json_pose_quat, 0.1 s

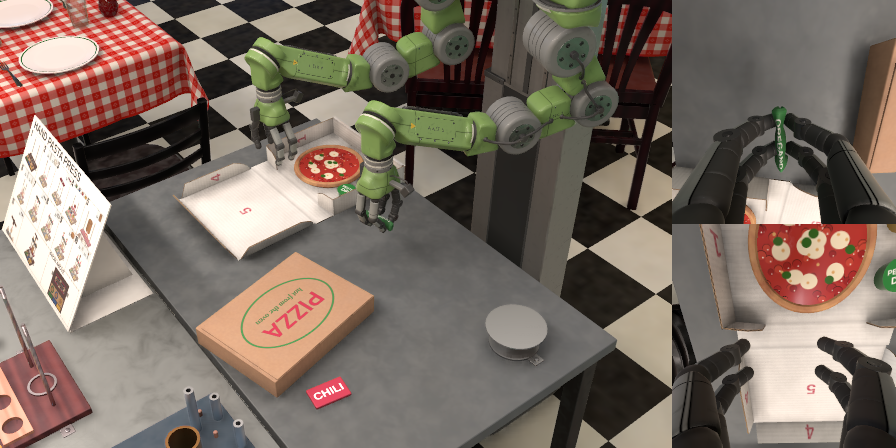R 471 -309 95, 0 0 -100, -1 100 0, 75, tips 18 -45 147, 18 45 147, -18 45 147, -18 -45 147. L 443 72 97, 1 1 -100, 99 16 1, 2, tips 19 6 148, 18 -12 148, -18 -10 148, -18 9 148. Base. Camera 1311 1177 1241, -44 -64 -63, -81 58 -3
{"right": {"position": [0.471, -0.309, 0.095], "rotation": [0.002, 0.007, -1.000, -0.001], "gripper": 0.075, "thumb": [0.018, -0.045, 0.147], "index": [0.018, 0.045, 0.147], "middle": [-0.018, 0.045, 0.147], "ring": [-0.018, -0.045, 0.147]}, "left": {"position": [0.443, 0.072, 0.097], "rotation": [0.000, 0.647, 0.762, 0.004], "gripper": 0.002, "thumb": [0.019, 0.006, 0.148], "index": [0.018, -0.012, 0.148], "middle": [-0.018, -0.010, 0.148], "ring": [-0.018, 0.009, 0.148]}, "base": [0.000, 0.000, 0.000]}

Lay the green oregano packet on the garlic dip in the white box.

{"right": {"index": [0.018, 0.046, 0.147], "ring": [-0.018, -0.046, 0.147]}, "left": {"position": [0.403, 0.012, 0.095], "rotation": [-0.001, 0.663, 0.748, -0.001], "gripper": 0.000, "thumb": [0.019, -0.003, 0.144], "index": [0.018, 0.001, 0.142], "middle": [-0.018, 0.002, 0.143], "ring": [-0.018, -0.004, 0.143]}}
